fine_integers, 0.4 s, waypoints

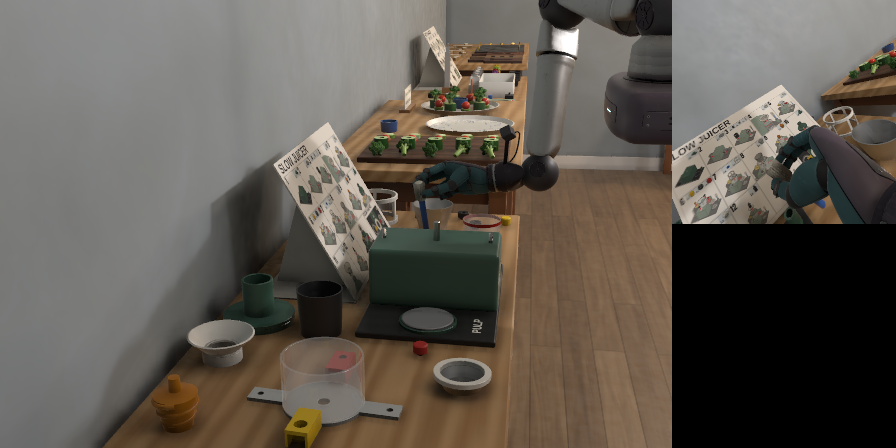R 492 -144 162, 78 54 -32, 60 -78 15, 18, tips 15 29 124, 24 62 125, 7 62 125, -10 43 56, -22 42 51. Base. Camera 275 1449 603, 23 -92 -30, -97 -24 -3
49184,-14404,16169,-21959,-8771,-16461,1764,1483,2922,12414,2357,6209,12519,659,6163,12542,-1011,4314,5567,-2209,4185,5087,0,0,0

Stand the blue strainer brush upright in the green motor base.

52350,-11329,16393,-20383,-5571,-18456,302,1573,4158,12148,2260,5557,12326,565,5405,12196,-1022,4340,5543,-2139,4108,5069,0,-1,-2
